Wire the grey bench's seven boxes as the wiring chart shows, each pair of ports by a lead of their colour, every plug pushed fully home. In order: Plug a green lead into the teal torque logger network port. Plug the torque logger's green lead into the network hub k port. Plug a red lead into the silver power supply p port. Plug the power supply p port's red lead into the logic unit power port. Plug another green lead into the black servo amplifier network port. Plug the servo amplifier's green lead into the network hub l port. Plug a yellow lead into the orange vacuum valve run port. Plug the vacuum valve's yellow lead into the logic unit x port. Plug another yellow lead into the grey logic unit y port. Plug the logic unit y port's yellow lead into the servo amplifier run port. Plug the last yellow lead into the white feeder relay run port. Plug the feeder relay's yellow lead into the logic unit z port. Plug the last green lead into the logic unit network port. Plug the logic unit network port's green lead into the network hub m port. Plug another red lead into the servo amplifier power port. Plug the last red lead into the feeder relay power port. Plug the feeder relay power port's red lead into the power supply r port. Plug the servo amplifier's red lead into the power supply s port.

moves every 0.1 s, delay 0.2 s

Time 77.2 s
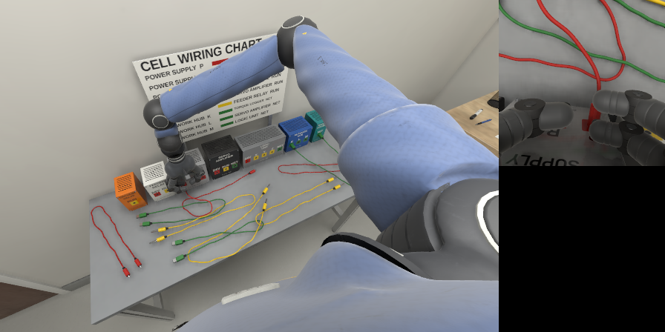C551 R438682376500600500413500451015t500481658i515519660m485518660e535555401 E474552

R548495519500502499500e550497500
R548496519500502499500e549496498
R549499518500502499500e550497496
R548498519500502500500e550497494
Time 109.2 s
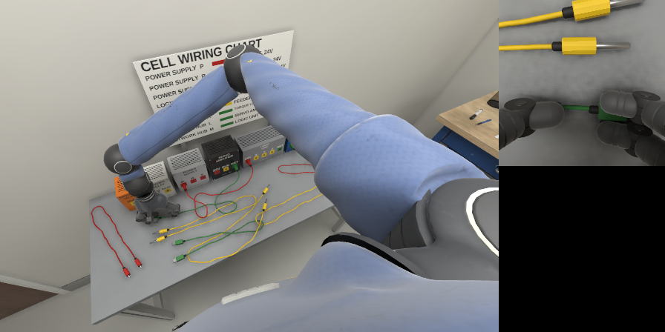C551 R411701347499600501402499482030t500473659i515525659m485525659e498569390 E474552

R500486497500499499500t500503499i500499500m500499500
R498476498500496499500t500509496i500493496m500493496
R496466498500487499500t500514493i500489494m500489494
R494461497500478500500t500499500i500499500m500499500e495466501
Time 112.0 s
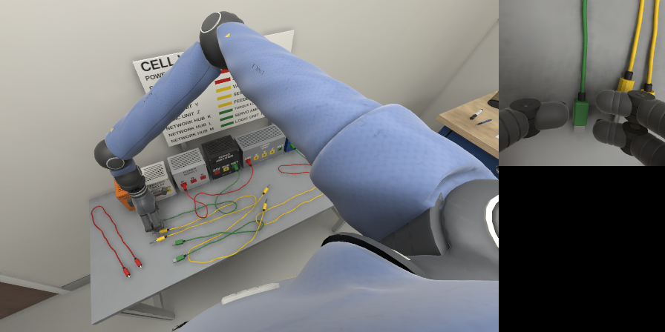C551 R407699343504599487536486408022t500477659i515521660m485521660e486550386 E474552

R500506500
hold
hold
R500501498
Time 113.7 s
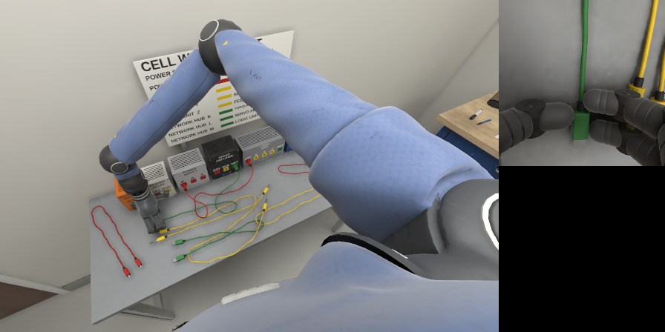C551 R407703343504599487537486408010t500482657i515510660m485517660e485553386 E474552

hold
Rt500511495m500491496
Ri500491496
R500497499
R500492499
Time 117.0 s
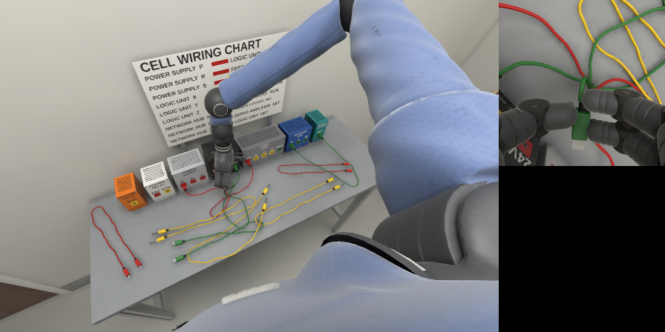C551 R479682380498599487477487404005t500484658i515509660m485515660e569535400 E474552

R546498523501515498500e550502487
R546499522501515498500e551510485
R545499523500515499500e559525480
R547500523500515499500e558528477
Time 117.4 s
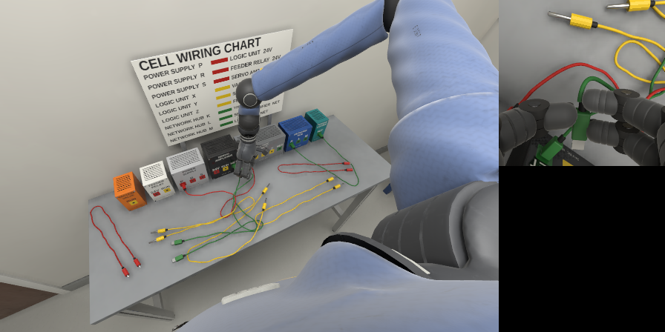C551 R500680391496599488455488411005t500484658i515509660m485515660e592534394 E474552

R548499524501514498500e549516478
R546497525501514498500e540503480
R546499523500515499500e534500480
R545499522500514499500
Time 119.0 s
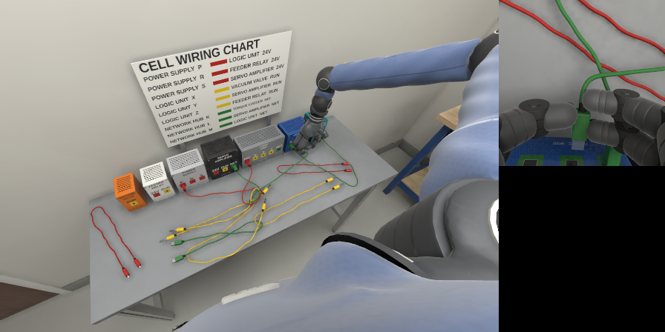C551 R568691430493599491412489454005t500484658i515509660m485515660e638550369 E474552

R500498498
R500498499500501500500
hold
hold
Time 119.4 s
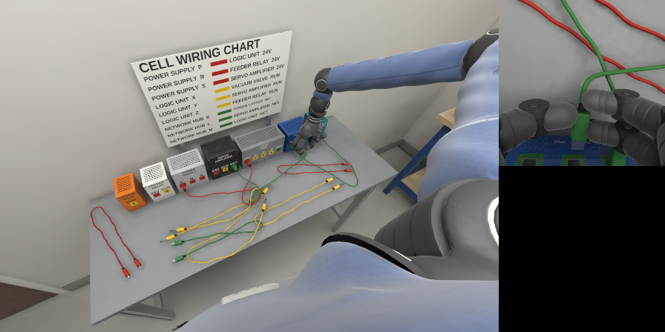C551 R568692432493599492412490454005t500484658i515509660m485515660e637551370 E474552

hold
R499498501500499500500
R498498504500498500500
R497499506499498499500
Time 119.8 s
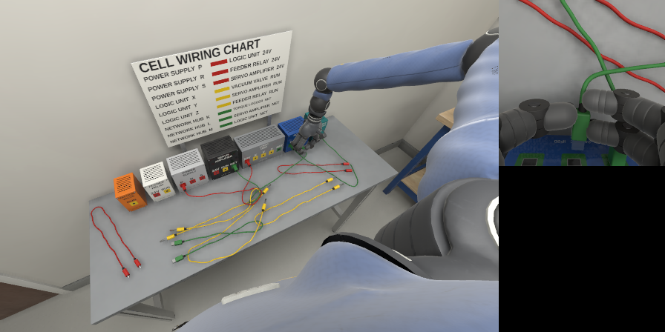C551 R568692432493599491411490455005t500484658i515509660m485515660e637551370 E474552

R498499506
R497498506
R497499505
R497500503
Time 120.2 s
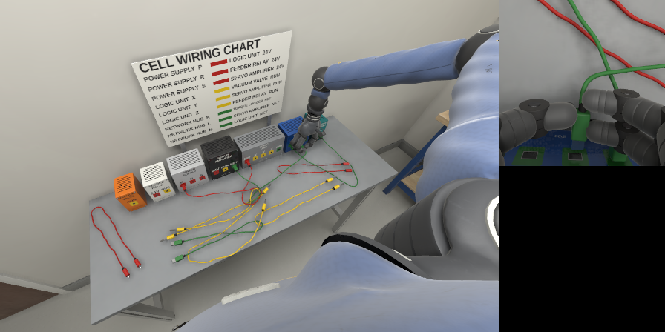C551 R567692434494599490413490452005t500484658i515509660m485514660e634551372 E474552

R497501502
R498501502501500498500
R497501502502500497500
R497501503503500497500
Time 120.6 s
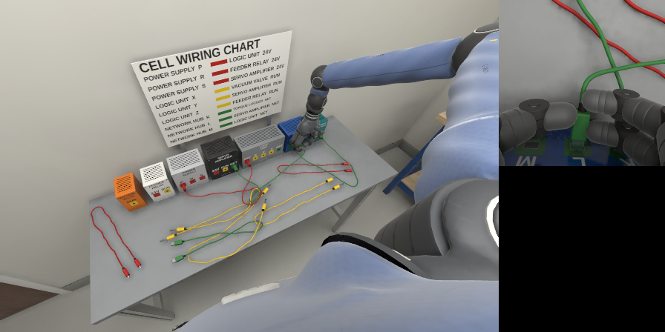C551 R566692436493599490413489453005t500484659i515509660m485514660e633551373 E474552

R496501504
R497501504502501498500
hold
hold
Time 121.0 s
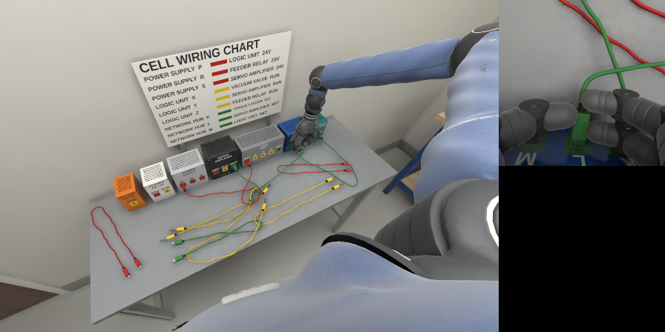C551 R566692438496600493413492452005t500484659i515509660m485514660e632551375 E474552

R497501503500501502500
R497501504500501505500
R496500505501501505500
R495500507501501504500
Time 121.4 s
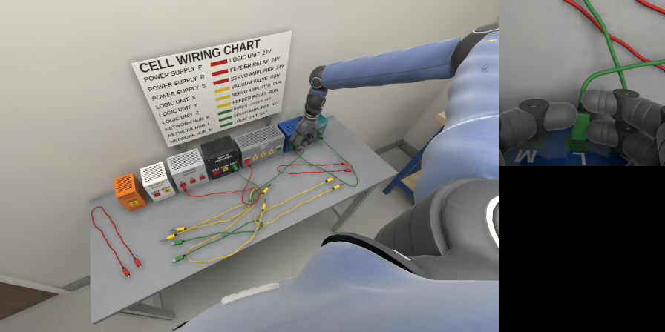C551 R566692438494600493413491452005t500484659i515509660m485514660e633551374 E474552

R494499509
R493499510
hold
R493499510
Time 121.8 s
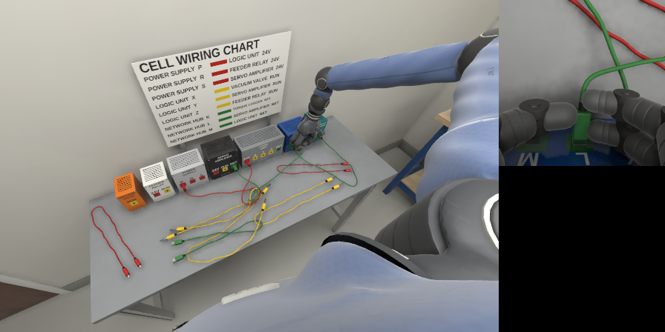C551 R566693439487599493413486453006t500484658i515509660m485515660e635552372 E474552

hold
hold
hold
R496499503e496497504
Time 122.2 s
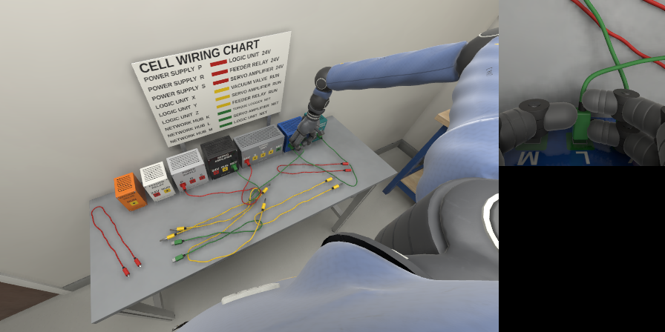C551 R565693440488599494413486453006t500484658i515509660m485515660e635552373 E474552

R499499499i500484490e500497500
R499499498t500514491i500490493m500488493e500500500
Rt500503497i500502497m500498497e498502502
Rt500495501i500510500m500505500
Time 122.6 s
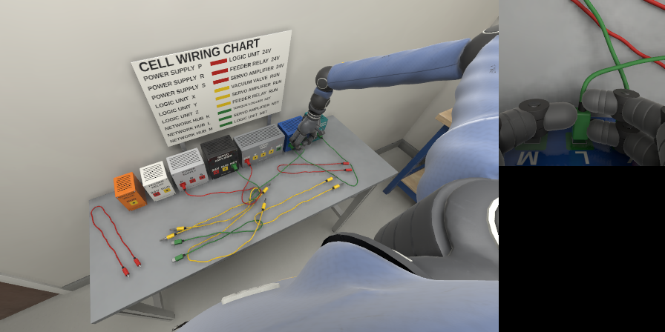C551 R566692439487599494413486453006t500484658i515509660m485515660e636550371 E474552

Rt500493501i500511500m500505500
Rt500493501i500510501m500505500
Rt500497500i500504501m500505501
hold
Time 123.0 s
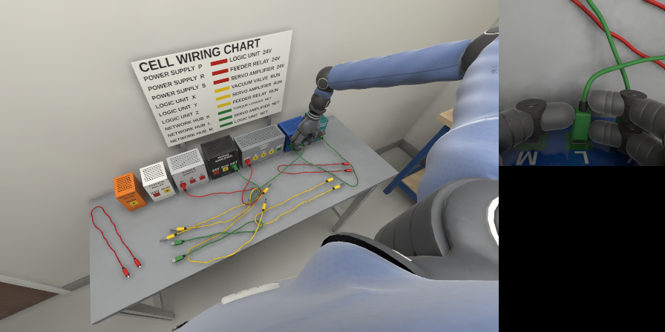C551 R566692438487599494413486453014t500480659i515517660m485517659e636551370 E474552

R500499497500500500500t500501500m500505502
R501499495502501502500
R501499493504503504500
R501499493
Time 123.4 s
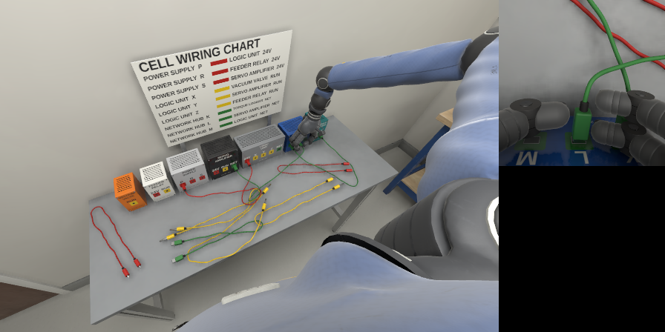C551 R566692438487599494413485453021t500477659i515521660m485520659e637551370 E474552

hold
R499499499501500500500m500501501
Rt500504500i500495500m500497501
Rt500505500m500495500
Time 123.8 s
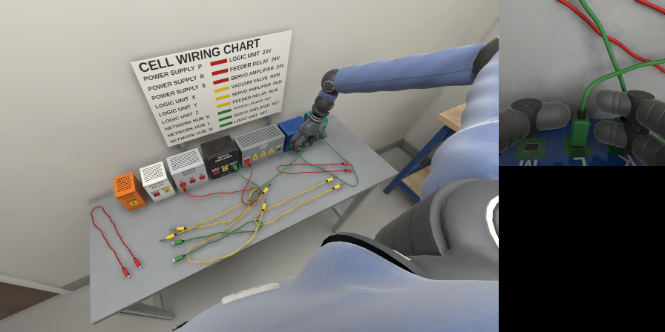C551 R566692436483599498412484455021t500478659i515521660m485522660e641551367 E474552

Ri500494500m500495500
Rt500503500i500494500m500495500
Rt500503500i500494500m500495500
Rt500499500i500494500m500500499
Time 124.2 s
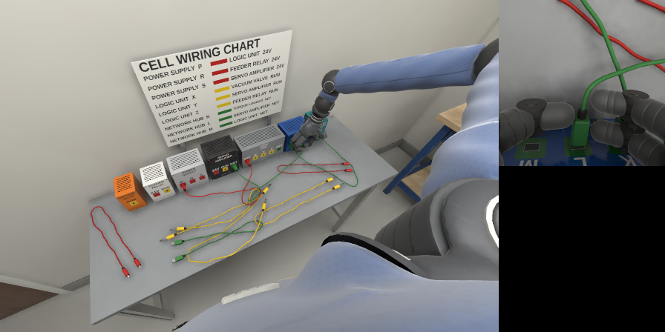C551 R566692436483599498412484455013t500482659i515516660m485518660e642551366 E474552

Ri500494499m500501499
Ri500493499
Rt500499500i500493499
Ri500493499
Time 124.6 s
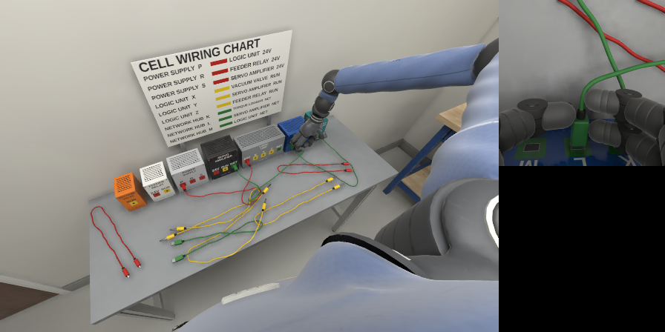C551 R566692436483599498412484455010t500482659i515511661m485517660e642551366 E474552

Rt500505498i500496497m500498499
Rt500513493i500491493m500492496
Rt500519489i500486490m500486493
Rt500519488i500485490m500485493
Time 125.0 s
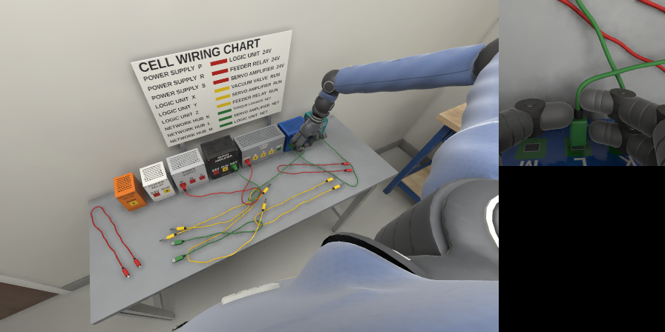C551 R566692436483599498412484455008t500481659i515507662m485517659e642551366 E474552

hold
R497497501i500486491
R496497503t500518489
R496497505
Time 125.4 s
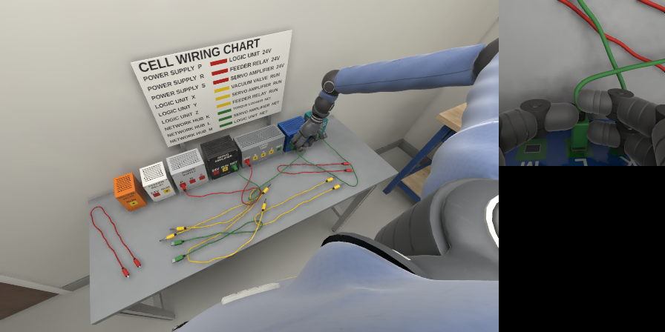C551 R566693436483599498412484455002t500486657i515504659m485515658e642551366 E474552

R495497507m500485493
R494497508
R494497508i500486491
R495497507
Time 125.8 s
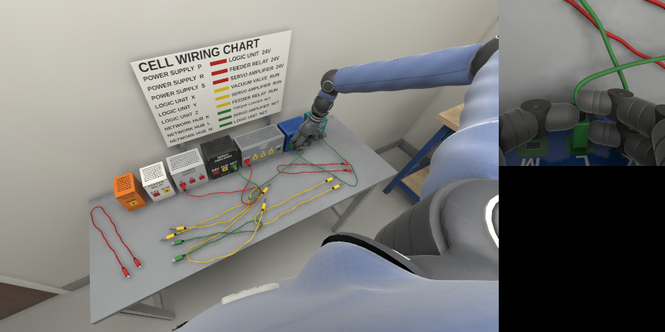C551 R566693438483599498412484455002t500486657i515504659m485515659e640552367 E474552

hold
hold
R497498502
R499498498i500486491
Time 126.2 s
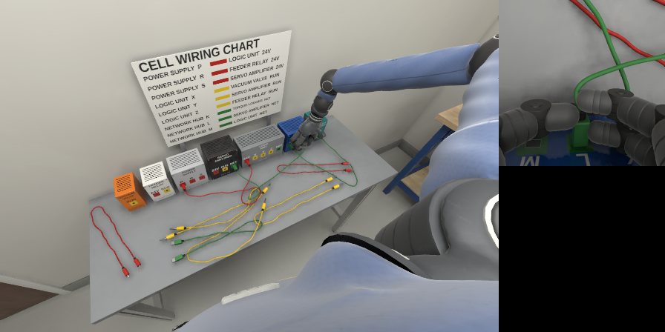C551 R565693439483599498412484455002t500486657i515504659m485516659e640552368 E474552

R499499498t500512492i500492494m500489495
Rt500503498i500504499m500497499
Rt500496501i500513501m500502501
Rt500495501i500513500m500503501
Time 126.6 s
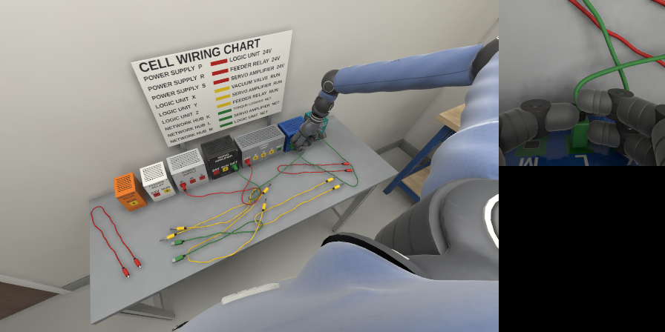C551 R566693437483598498412484455002t500486657i515505659m485515659e641552366 E474552

Rt500495501i500511500m500503501
Ri500505500m500503501
Ri500501501m500503502
R500498499t500501500i500498500
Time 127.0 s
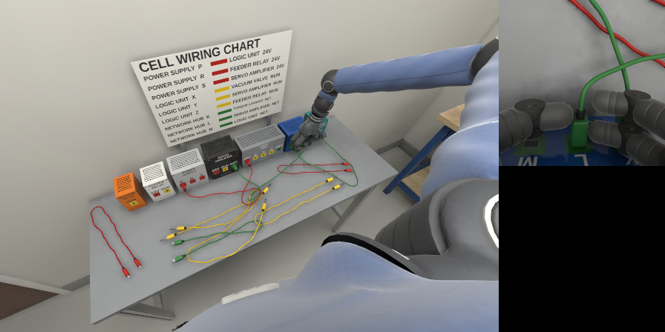C551 R566693437483599498412484455015t500480658i515519660m485517659e641552367 E474552

R500495498t500501500
R499491496i500499500
R495485492500499499500m500501500
R488481486500498499500m500499499
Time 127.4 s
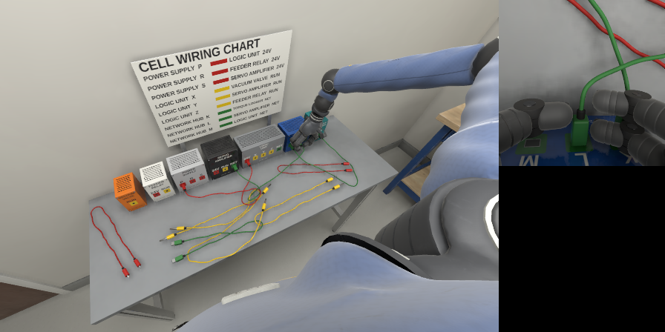C551 R566692437483599498412484455016t500480659i515518660m485519661e641552366 E474552

R475482477500496499500e497494504
R463485470500493499500t500497500i500503500m500502500e491494507
R458485468500492498500m500503500e487496512
R458486468500492498500i500503500e485496513
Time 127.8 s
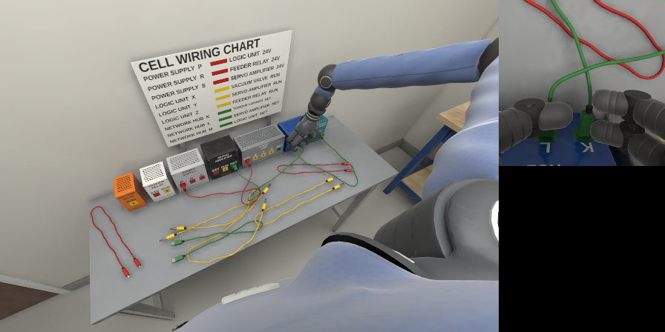C551 R558685430484599498414485450016t500480659i515518660m485519660e642549365 E474552

R457488468500491499500e482497514
R458491467500490499500e479497516
R457493466499488499500
R457496467500486499500
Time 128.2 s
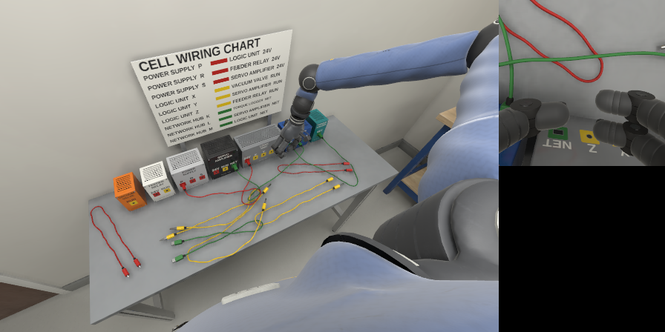C551 R539679416487599497421488439022t500477659i515521660m485522660e636546371 E474552

R457499467500485499500
R457498467500485499500
R457498466500485499500
R457498466501485499500e459496521
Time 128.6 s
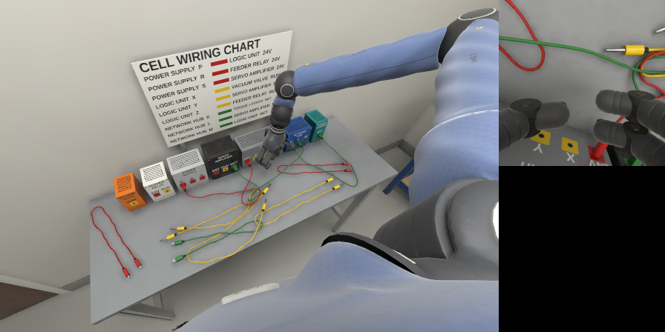C551 R520679402490599495436490424022t500477659i515521660m485522660e624547380 E474552

R458499467501485499500e457496521
R457498467500485499500e455498520
R457498467500485499500e453502518
R457498467501485500500e450501516
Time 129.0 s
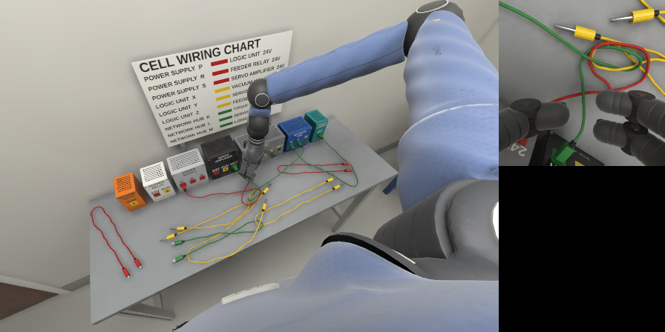C551 R501679388494600494455492411022t500477659i515522660m485522660e606546390 E474552

R458500466501485500500
R457497467501485500500
R458499466501485499500e445504511
R457498467502485499500e441501508
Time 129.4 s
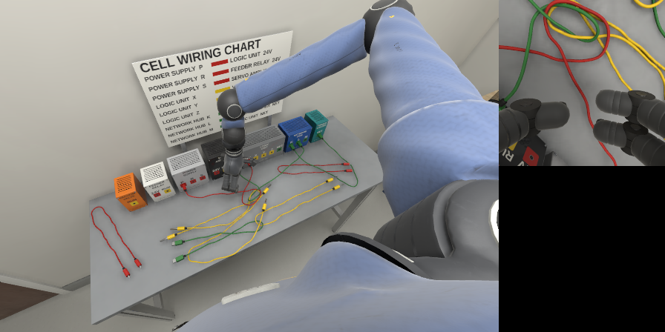C551 R482679373496600495477494403022t500477659i515522660m485522660e583546398 E474552

R457499467501485500500e443502505
R458499467501486500500e444503502
R458498468501487500500e444503500
R460502468501488500500e445506497
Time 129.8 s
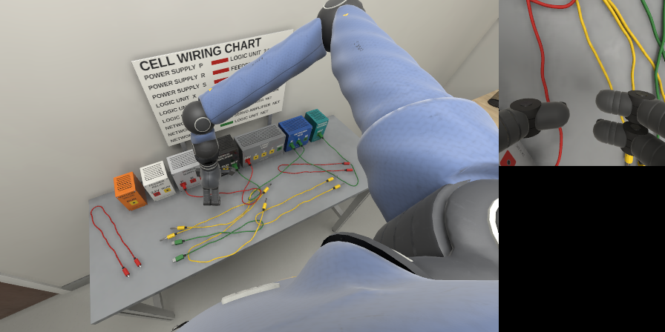C551 R463678359498600496500496400022t500477659i515522660m485522660e556546402 E474552

R462503470502490500500e448506495
R463505471501492500500e451508493
R464506472501493500500
R467507473501494500500
